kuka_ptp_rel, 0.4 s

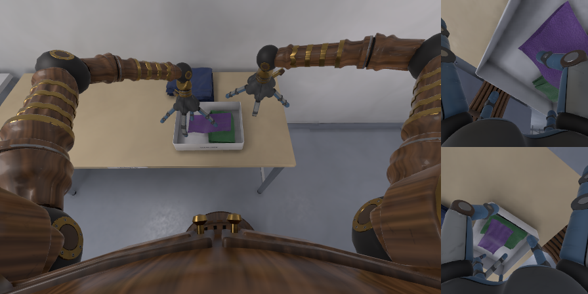R joints 42 91 -111 104 75 -68 -99, 708 -201 1019, 17 -5 -98, -96 23 -18, 96, tips 0 -58 179, 146 0 157, 0 58 179, -146 0 158. L joints 25 83 -120 75 105 -74 -142, 659 150 901, -34 4 -94, 93 -13 -34, 126, tips 0 73 179, 146 0 158, 0 -73 179, -146 0 157. Torso joints 477. Base. Camera 104 -3 1702, 46 -1 -89, -3 -100 0

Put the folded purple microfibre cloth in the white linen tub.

R: PTP_REL {A1 1.77, A2 0.76, A3 0.37, A4 1.95, A5 0.19, A6 -0.29, A7 -0.05}
R: GRIP(103.5)
R: SET_thumb({thumb_x 0.0, thumb_y -3.0, thumb_z 0.0})
R: SET_middle({middle_x 0.0, middle_y 2.8, middle_z 0.0})
L: PTP_REL {A1 -1.16, A2 -1.51, A3 0.50, A4 -3.51, A5 2.36, A6 -3.72, A7 -1.70}
L: GRIP(138.3)
L: SET_thumb({thumb_x 0.0, thumb_y 4.4, thumb_z 0.0})
L: SET_middle({middle_x 0.0, middle_y -5.8, middle_z 0.1})
